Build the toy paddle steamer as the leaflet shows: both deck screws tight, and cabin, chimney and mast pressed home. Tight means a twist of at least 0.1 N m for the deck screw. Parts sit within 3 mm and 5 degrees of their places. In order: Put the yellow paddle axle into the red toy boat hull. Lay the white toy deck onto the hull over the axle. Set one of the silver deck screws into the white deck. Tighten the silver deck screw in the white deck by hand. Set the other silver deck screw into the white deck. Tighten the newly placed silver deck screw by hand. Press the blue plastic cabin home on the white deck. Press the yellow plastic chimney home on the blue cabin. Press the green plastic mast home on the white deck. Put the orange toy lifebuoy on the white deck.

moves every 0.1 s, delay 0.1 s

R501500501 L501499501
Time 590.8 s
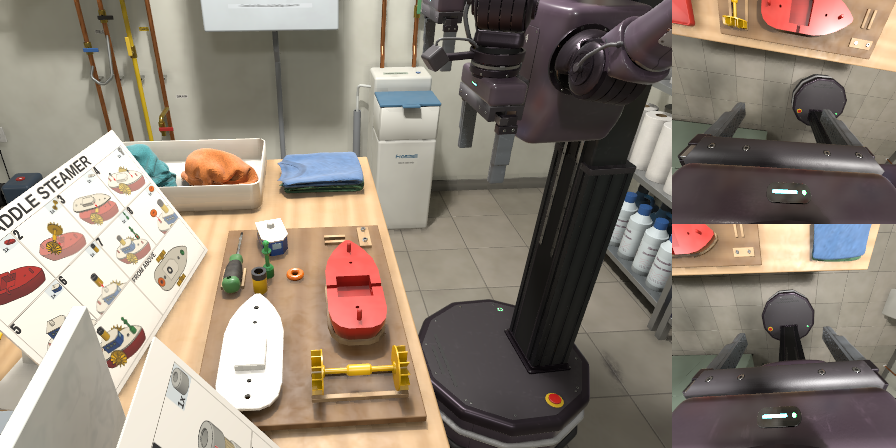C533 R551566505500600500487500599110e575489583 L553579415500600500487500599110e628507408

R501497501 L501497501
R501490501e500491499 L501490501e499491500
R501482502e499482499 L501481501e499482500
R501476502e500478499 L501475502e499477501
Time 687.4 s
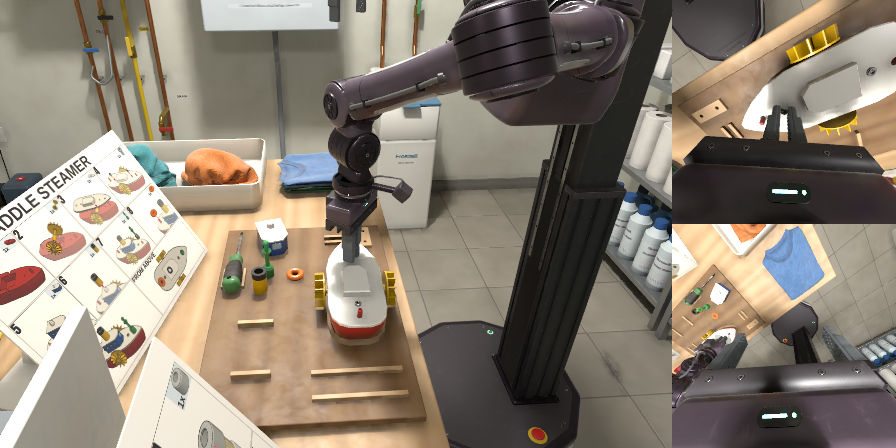C533 R507548524500600500547500588110e563476579 L508636434499600500445499417009e545531380

L503501500500551499500
L503500500500551499500
L503500499500552500500e499503501
L503501499500552500500e501506498
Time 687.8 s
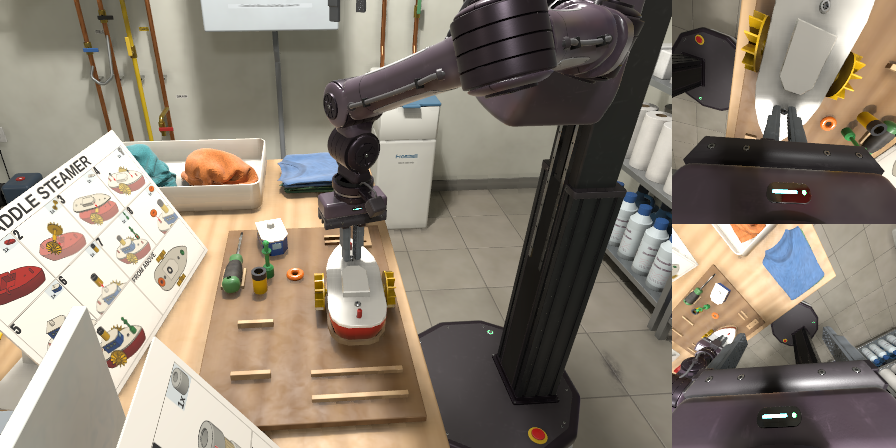C533 R507548524500600500547500588110e563476579 L508636434500600500402500480009e545530381

L502501499500551500500
L503501499500547500500
L502501500499529500500
L502501500499510499500
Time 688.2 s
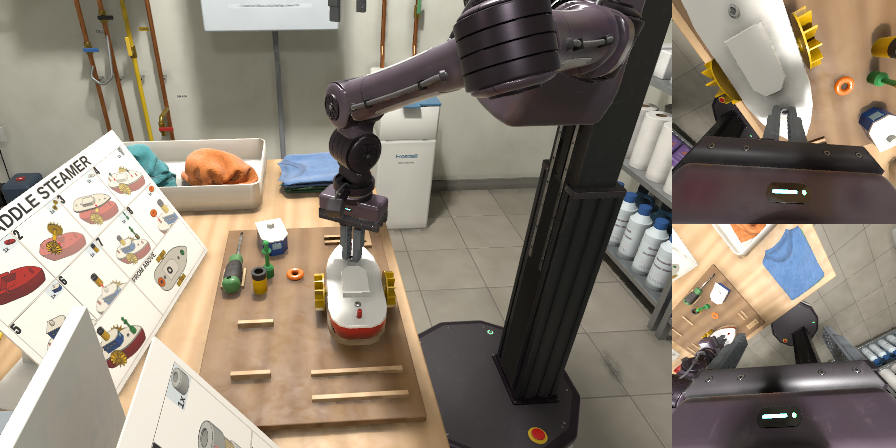C533 R507548524500600500547500588110e563476579 L508636434499600501413499549009e545530380

L502501500500502499500
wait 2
L502501500500499500515
L502501500500499500506
hold
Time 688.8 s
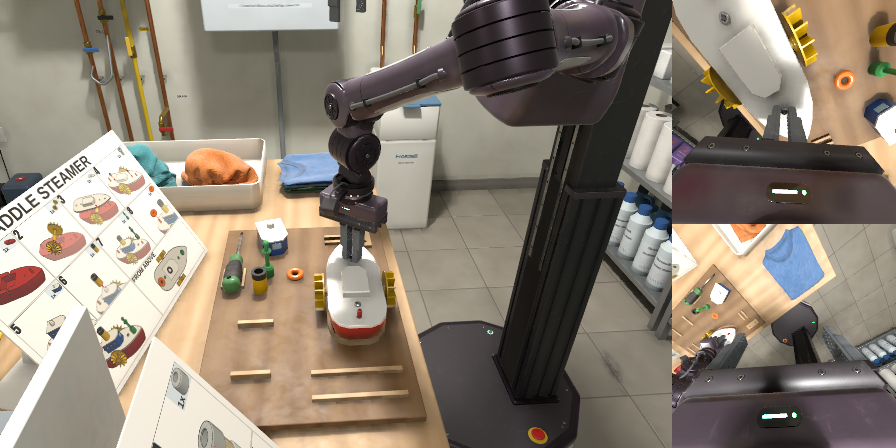C533 R507548524500600500547500588110e563476579 L508636434500600500415499552009e545530381

hold
L501500500500496500500
L500498500500478500500
L500498500500459500500
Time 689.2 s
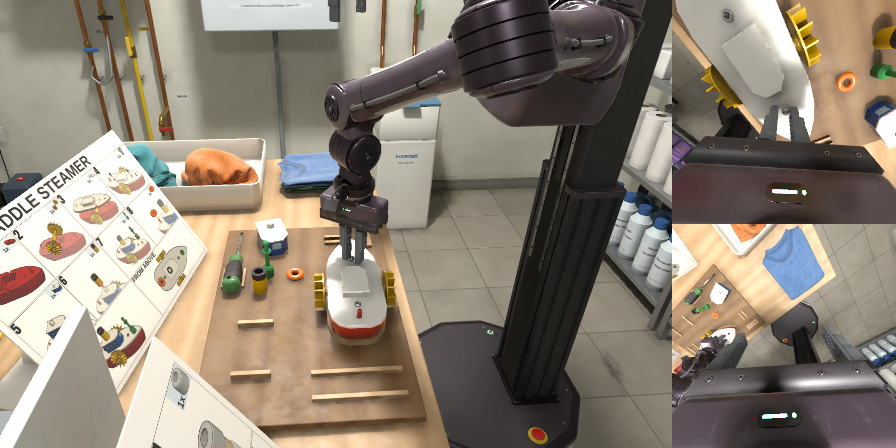C533 R507548524500600500547500588110e563476579 L508636433500600500412500547015e545530381

L501499500500450500500
L501500500500449500500e500506499
L501499500499449500500
L501499501499449500500
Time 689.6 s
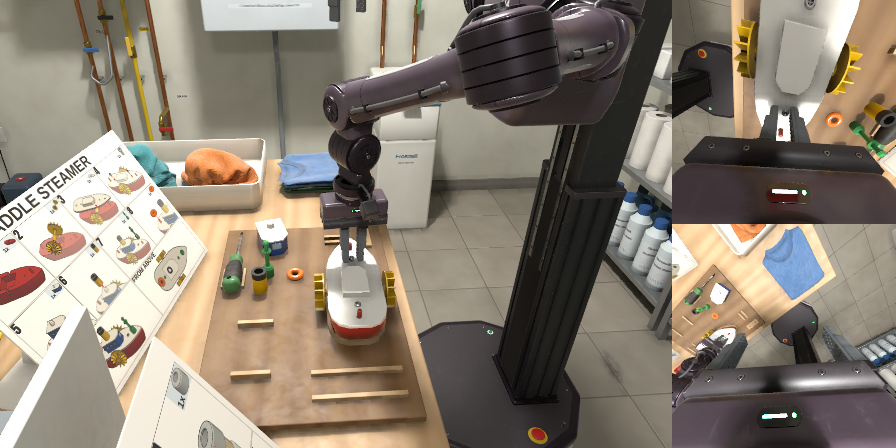C533 R507547524500600500547500588110e563476579 L508636433500600500403500474015e546533379

L501500501500449500500
L501499500500449500500
L502499501500449500500e500505500
L502499501500449501500
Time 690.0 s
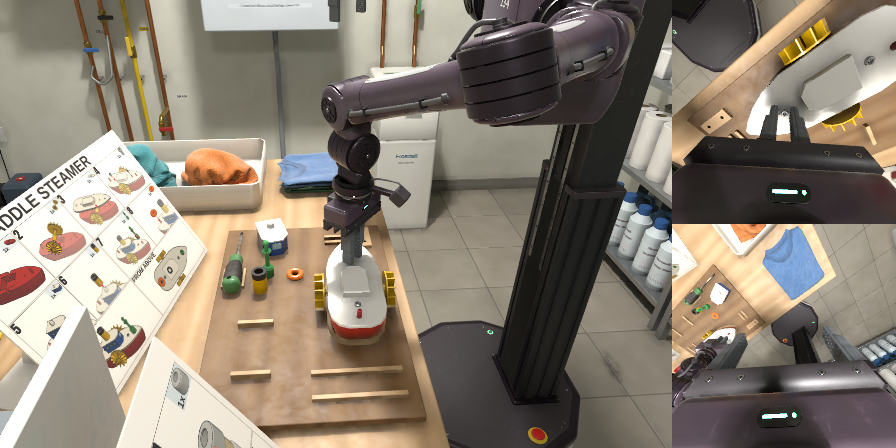C533 R507548524500600500547500588110e563476579 L508636433500600500441500419015e547536379

L501499500500449501500
L500499500500449500500
L501499500500449499500
L501499500500449500500e498504501
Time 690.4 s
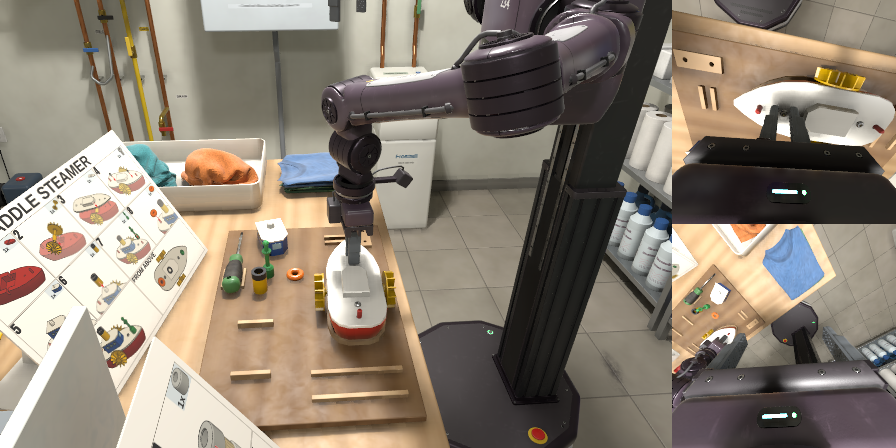C533 R507548524500600500547500588110e563476579 L508636433500600500524500403015e548539378

L501500501499449500500
L501499501500449500500
L501500500500449500500
L501500500500449500500e500505500
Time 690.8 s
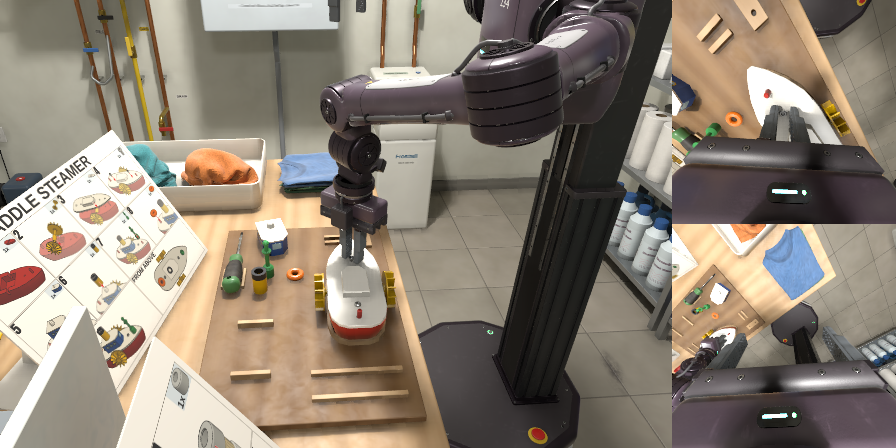C533 R507548524500600500547500588110e563476579 L508636433500600500585500448015e548542377

L501500500500448500500e498502502
L501499500500448500500e497495502
L501499501500449500500
L501499501500449500500
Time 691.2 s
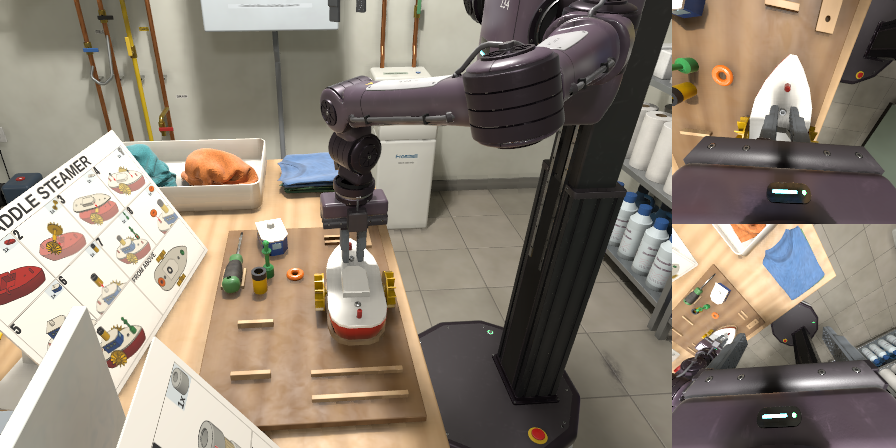C533 R507548524500600500547500588110e563476579 L508636433500600500597500524015e548542377

L501499501500449500500e498503502
L501499501500449500500e496495503
L501499501500449500500
L501499501500449500500
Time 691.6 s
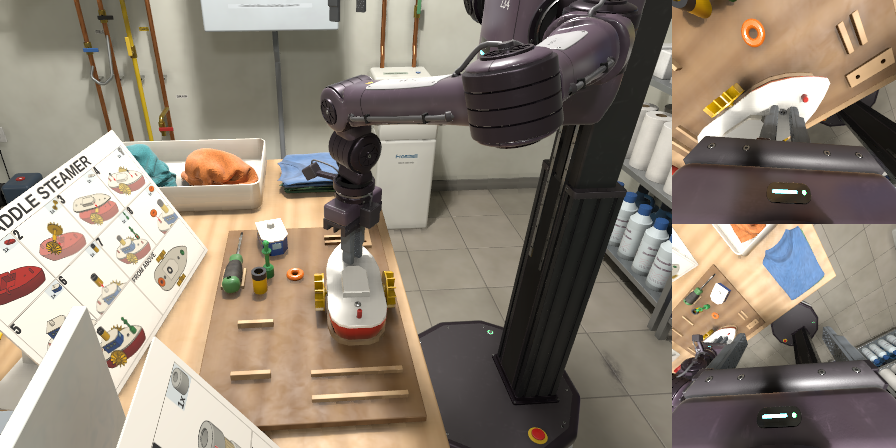C533 R507548524500600500547500588110e563476579 L508636433500600500553500585015e548542377

L501499500500449500500e499503501
L501500500500453500500
L501500500500470500500
hold
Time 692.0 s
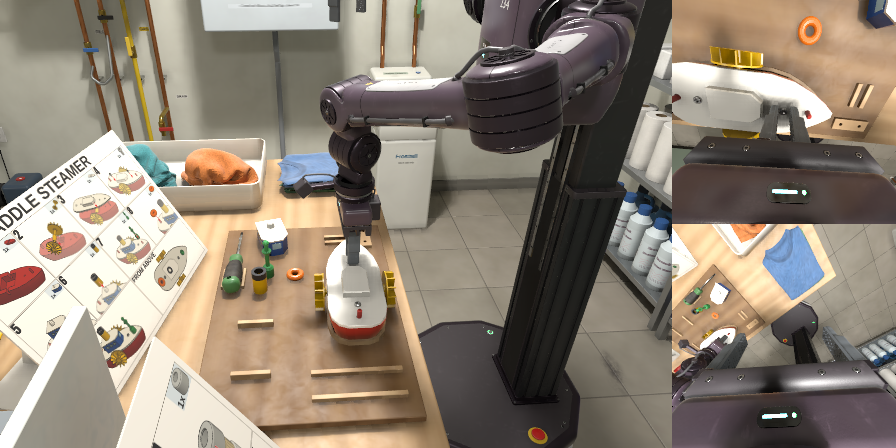C533 R507548524500600500547500588110e563476579 L508636434500600500484500599015e548543377

hold
L501499501
L501499501500500500484
hold
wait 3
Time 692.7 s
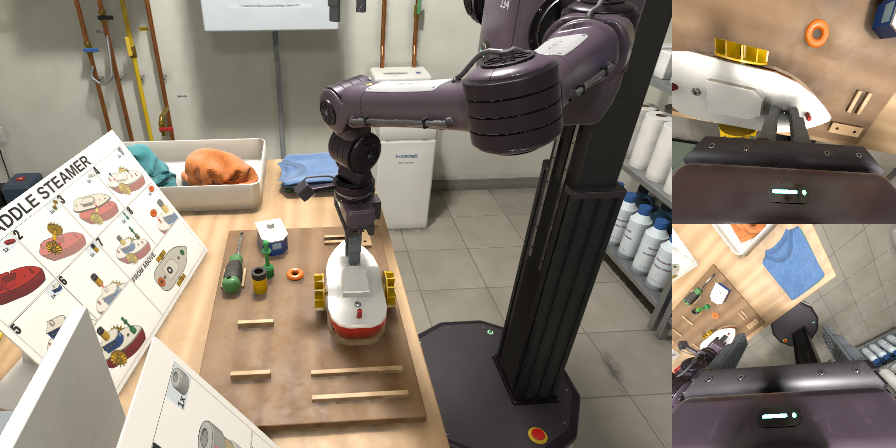C533 R507548524500600500547500588110e563476579 L508636433500600500480500598015e549544377

hold
L501499500500504500500
L501499500500522500500
L501499500500541500500
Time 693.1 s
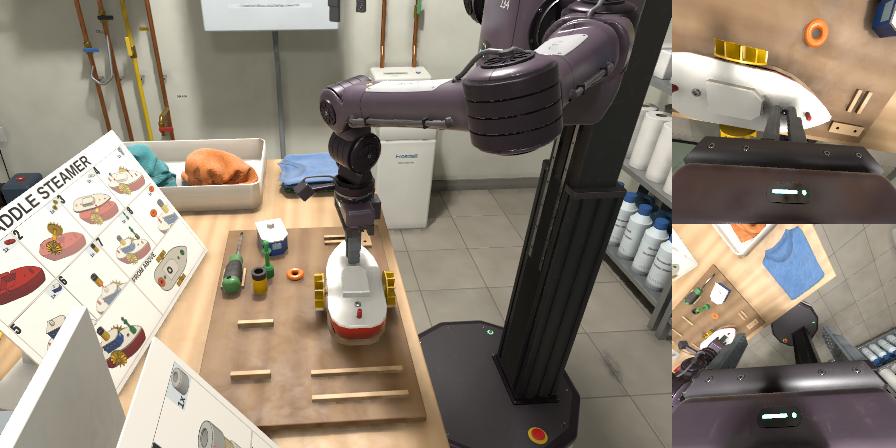C533 R507548524500600500547500588110e563476579 L508636433500600500483500599009e549544377

L501499501500549500500e497493502
L501499501500551500500
L501499501500551500500
L501499501500551500500
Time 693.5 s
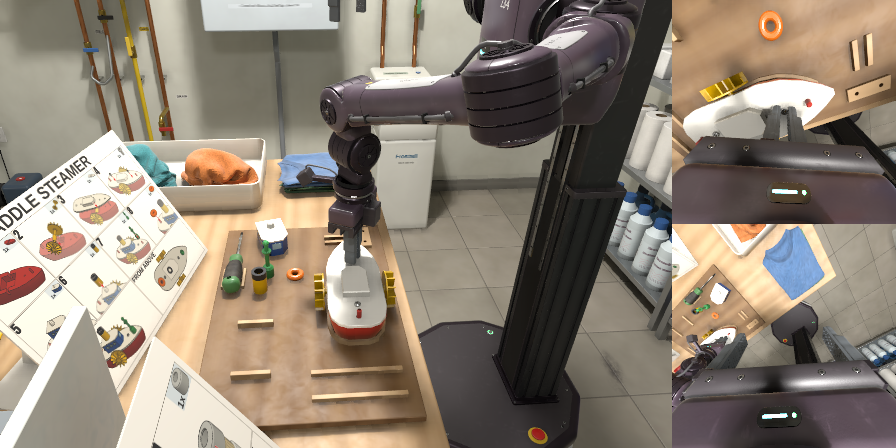C533 R507548524500600500547500588110e563476579 L508636433500600500549500587009e548541377

L501499502500551500500e496493503
L502499502500551500500
L502499502500551500500
L502499502500552500500e496493504
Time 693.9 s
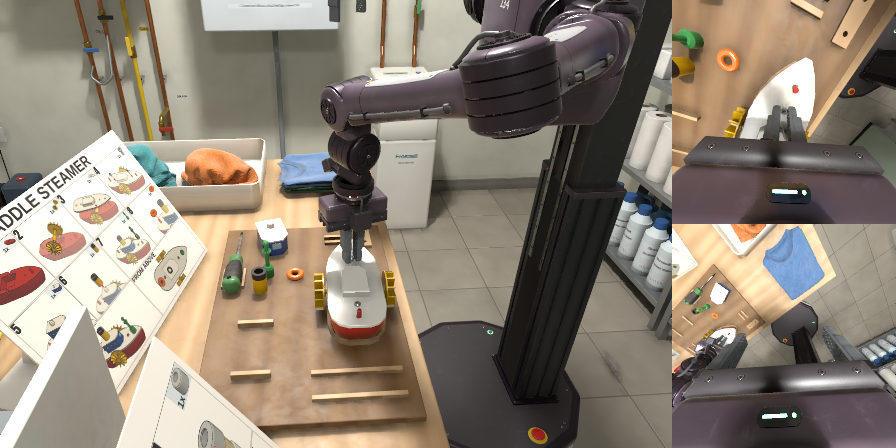C533 R507548524500600500547500588110e563476579 L508636433500600500596500528009e547539378

L503499502500552499500
L503499502500551499500
L503499502500551499500
L503499502501552499500e498492502
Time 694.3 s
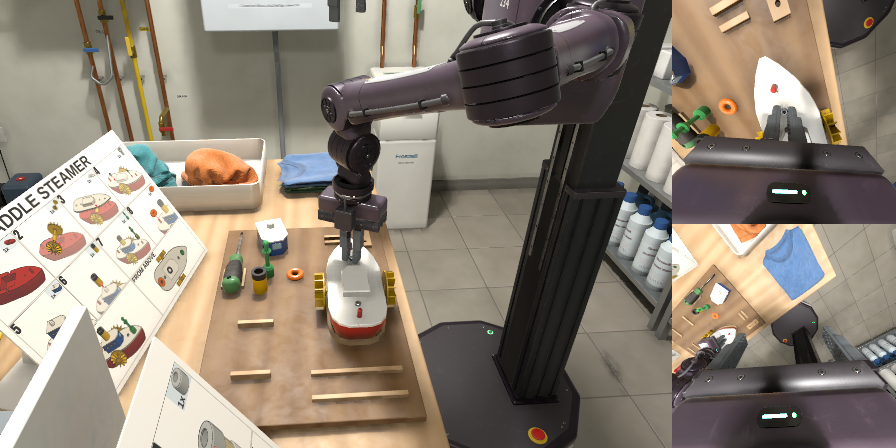C533 R507548524500600500547500588110e563476579 L508636433500600499588500452009e547536379

L504499501501551499500
L504500501500551500500
L503500501500551500500
L503501500500552499500e495492506
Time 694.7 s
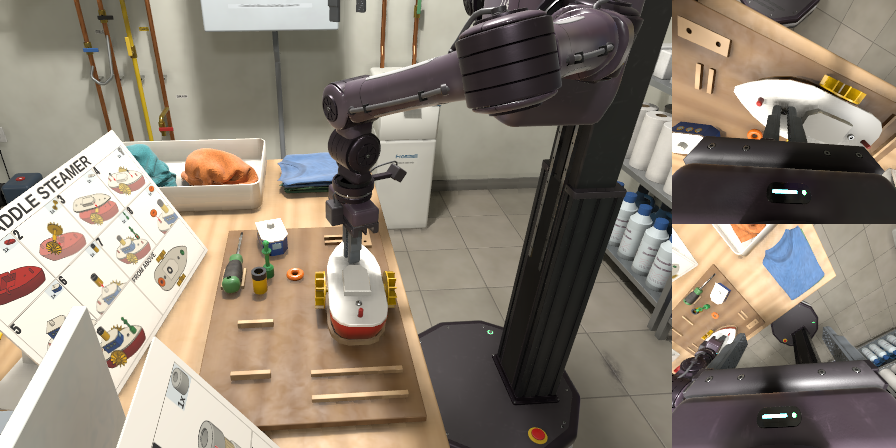C533 R507548524500600500547500588110e563476579 L508636433500600500529500404009e546533379

L503501500500551499500
L503501500500551500500
L503501500500551500500e500502499
L503501500500551499500
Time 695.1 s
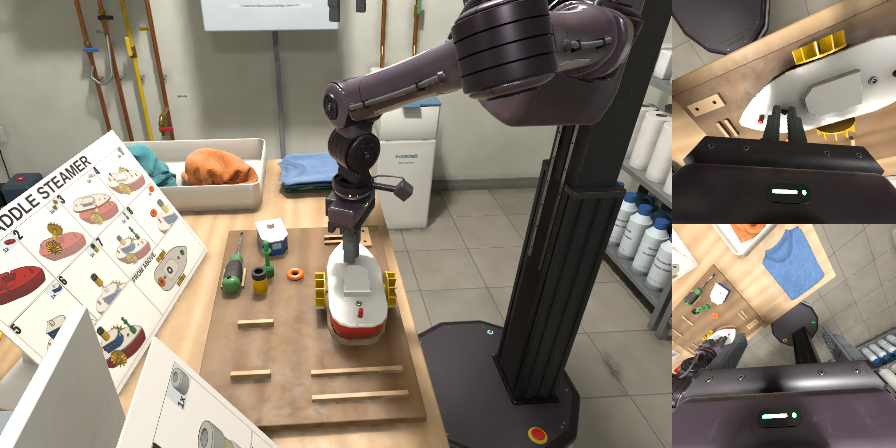C533 R507548524500600500547500588110e563476579 L508636433500600500453500412009e545530381

L503501499500551499500e498502502
L503500499500552500500e500503500
L503500499500552500500
L503500499499551500500e497501503
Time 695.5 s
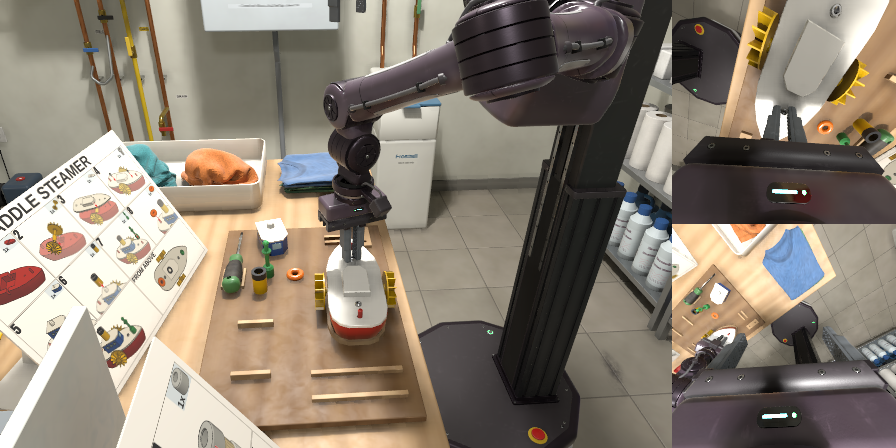C533 R507548524500600500547500588110e563476579 L508636434499600500404500470009e545531380

L502500500499551500500e498503501
L502500500500547499500
L501500500500529500500
L501500500500510500500
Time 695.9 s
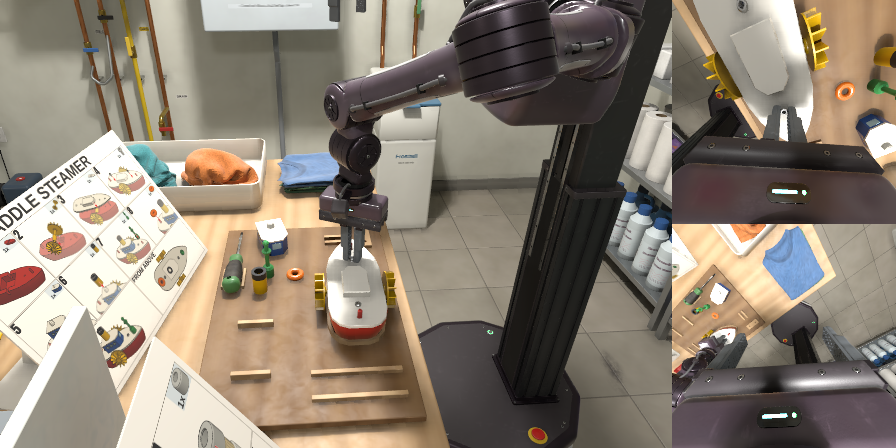C533 R507548524500600500547500588110e563476579 L508636434500600500410500544009e545531380

L502499500500502500500
hold
L502499500500500500514
L501499500500500500506
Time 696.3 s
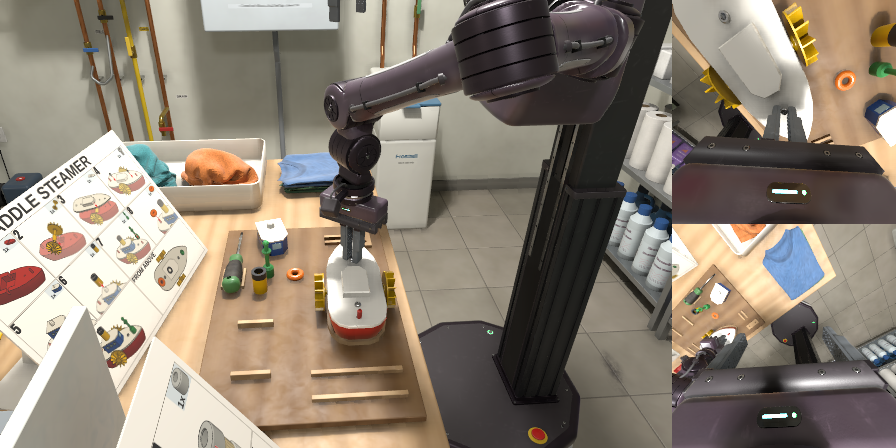C533 R507548524500600500547500588110e563476579 L508636433500600500415500552009e545531380

hold
hold
L501499500500496500500
L501499500500478500500
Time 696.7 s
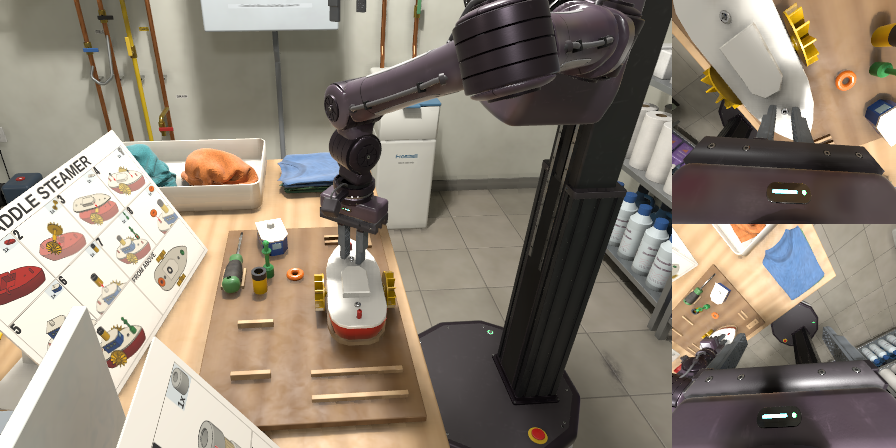C533 R507548524500600500547500588110e563476579 L508636433500600500414500552016e545531380

L501500500500459500500
L500499501500451500500
L501499501500449500500
L501499500500448500500e500506500
